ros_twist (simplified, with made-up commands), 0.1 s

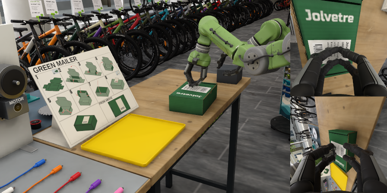R 434 -115 994, 73 10 -68, -67 -7 -73, 23, tips 19 -19 147, 18 19 147, -18 19 147, -18 -19 147. L 545 -44 934, 24 2 -97, 97 9 24, 0, tips 19 4 145, 18 -5 145, -18 -4 145, -18 5 145. Base. Camera 22 1165 1341, 51 -79 -34, -85 -53 -4

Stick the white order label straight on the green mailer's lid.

right_twist: {linear: {x: 0.131, y: -0.225, z: 0.097}, angular: {x: 0.03, y: 0.65, z: -0.63}}
right_gripper: {position: 0.023}
right_thumb: {thumb_x: 0.000, thumb_y: 0.000, thumb_z: 0.000}
right_index: {index_x: 0.000, index_y: 0.000, index_z: 0.000}
right_middle: {middle_x: 0.000, middle_y: 0.000, middle_z: 0.000}
right_ring: {ring_x: 0.000, ring_y: 0.000, ring_z: 0.000}
left_twist: {linear: {x: -0.052, y: 0.006, z: -0.030}, angular: {x: 0.03, y: -0.04, z: 0.00}}
left_gripper: {position: 0.000}
left_thumb: {thumb_x: 0.000, thumb_y: 0.000, thumb_z: 0.000}
left_index: {index_x: 0.000, index_y: 0.000, index_z: 0.000}
left_middle: {middle_x: 0.000, middle_y: 0.000, middle_z: 0.000}
left_ring: {ring_x: 0.000, ring_y: 0.000, ring_z: 0.000}
cmd_vel: {linear: {x: 0.000, y: 0.000}, angular: {z: 0.00}}
